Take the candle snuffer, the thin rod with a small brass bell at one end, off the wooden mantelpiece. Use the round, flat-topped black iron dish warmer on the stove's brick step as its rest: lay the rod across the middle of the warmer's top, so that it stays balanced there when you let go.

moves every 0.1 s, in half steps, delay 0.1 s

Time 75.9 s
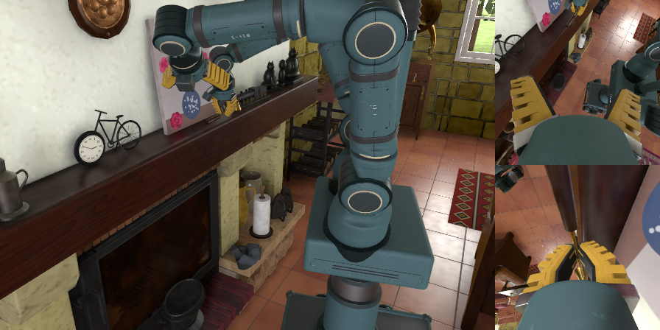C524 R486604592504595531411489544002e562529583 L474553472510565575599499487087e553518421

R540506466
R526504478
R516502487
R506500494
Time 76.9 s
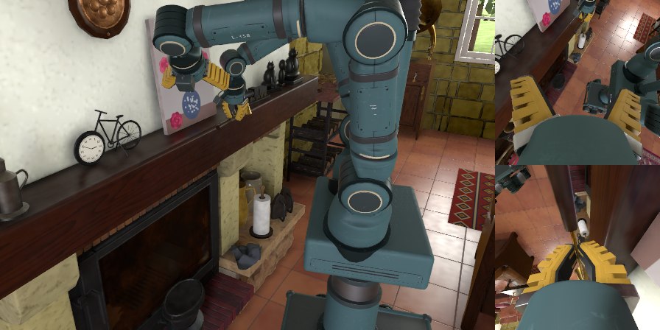C524 R494605584504595531411490544002e568525579 L474553472510565575599499487087e553518421

R500528500e503532505 L500528500e500530500
R500540500e501542502 L500540500e500540500
R500550500e497544502 L500550500e500542500
R500550500e497544502 L500550500e500542500
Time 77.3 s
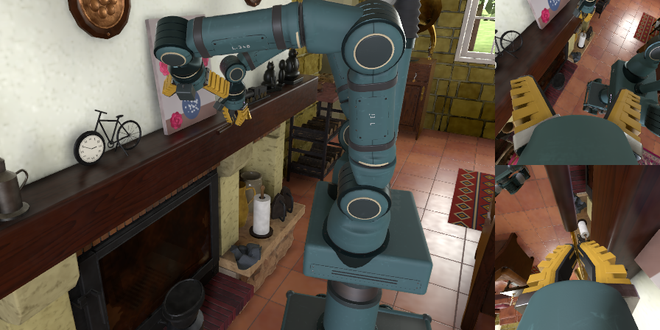C524 R494611584504595531411490544002e568530580 L474559472510565575599499487087e553523421

R500544500e498542501 L500544500e500540500
R500540500e500540500 L500540500e500540500
R500540500e502540499 L500540500e500542500
R500538500e502540499 L500540500e500540500
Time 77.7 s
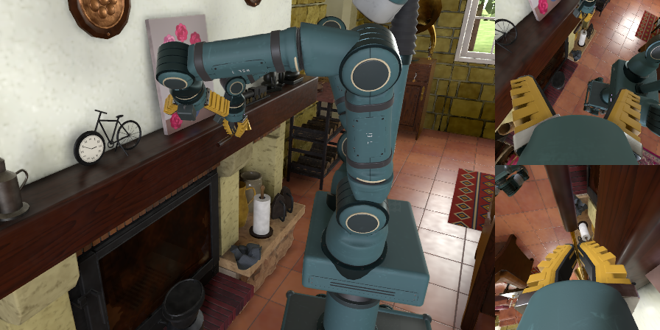C524 R494622584504595531411490544002e568540580 L475570472510565575599499487087e553532421

R500540500e502540499 L500542500e500542500
R500538500e502540499 L500538500e500540500
R500538500e502540499 L500538500e500540500
R500532500e503540498 L500532500e500540500
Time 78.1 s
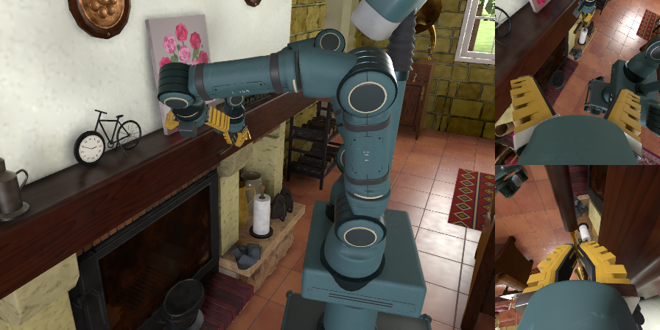C524 R494631584504595531411490544002e568549580 L474579472510565575599499487087e553541421

R500522500e505532497 L500522500e500534500
hold
hold
hold
